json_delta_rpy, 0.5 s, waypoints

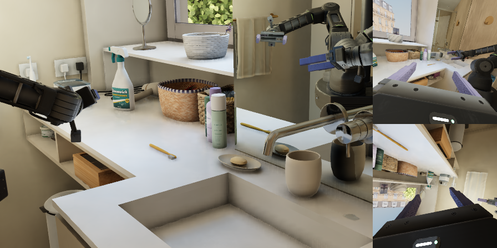R 229 -421 199, 94 27 -21, -33 87 -37, 88. L 383 58 238, 2 -100 -7, -100 -1 -7, 110. Camera -971 -989 490, 94 21 -27, 21 -98 -4

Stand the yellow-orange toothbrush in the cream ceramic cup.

{"right": {"position": {"x": 95.4, "y": -141.2, "z": -84.3}, "rotation": {"roll": -2.0, "pitch": 29.8, "yaw": -2.4}, "grip": 0.54}, "left": {"position": {"x": 0.8, "y": -0.7, "z": -0.3}}}
